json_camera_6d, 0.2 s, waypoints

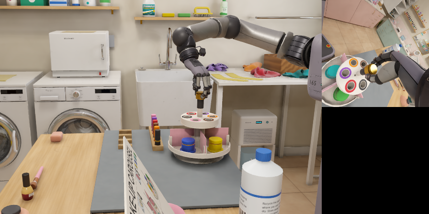R 130 -44 1181, -1 97 26, 49 23 -84, 29, tips 13 18 104, 20 60 105, 5 59 105, -9 34 55. Base. Camera 486, 1 -97 -26
{"arm": {"position": [0.130, -0.044, 1.181], "rotation": [0.874, -0.121, 0.470, 0.485, 0.229, -0.844], "gripper": 0.029, "thumb": [0.013, 0.018, 0.104], "index": [0.020, 0.060, 0.105], "middle": [0.005, 0.059, 0.105], "ring": [-0.009, 0.034, 0.055]}, "base": [0.000, 0.000, 0.000]}

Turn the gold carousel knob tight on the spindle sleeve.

{"arm": {"position": [0.130, -0.044, 1.181], "rotation": [0.810, -0.142, 0.569, 0.587, 0.209, -0.782], "gripper": 0.028, "thumb": [0.013, 0.020, 0.104], "index": [0.020, 0.060, 0.105], "middle": [0.005, 0.058, 0.105], "ring": [-0.009, 0.034, 0.055]}, "base": [-0.001, -0.001, 0.000]}
